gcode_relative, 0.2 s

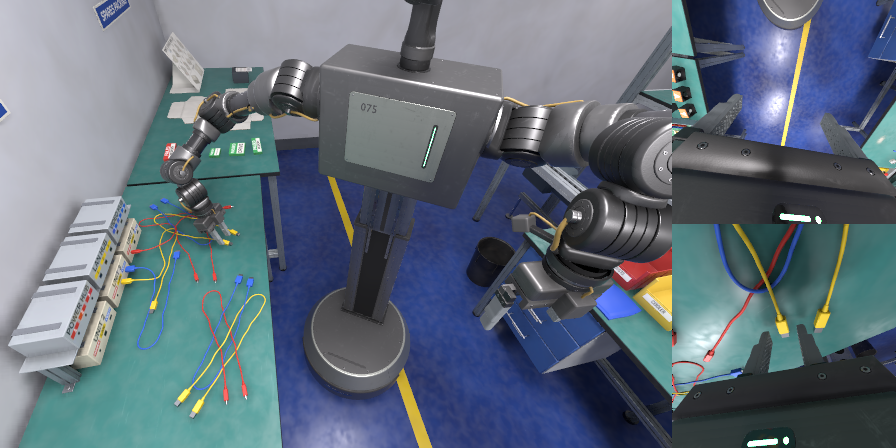R 160 -538 35, -4 32 -95, -99 -12 0, 36. L 401 293 452, 0 0 -100, -48 88 0, 110. Camera 735 75 883, -67 -21 -71, -35 93 5

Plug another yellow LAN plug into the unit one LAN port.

T1 G91 G1 X-0.3 Y0.0 Z-12.2 A0.3 B-0.1 C0.2 S35.7
